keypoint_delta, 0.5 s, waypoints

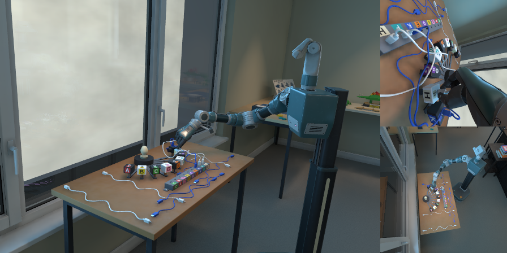R -20 627 1838, -42 88 22, -47 0 -88, 0, tips 16 39 123, 16 59 125, 6 45 63, -10 43 56, -22 42 51. Base. Camera 714, 2 26 96, 100 -7 0

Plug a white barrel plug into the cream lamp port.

R498508502503501502503501502t503527487i506471485m500500500r500500500l500500500 B500500500
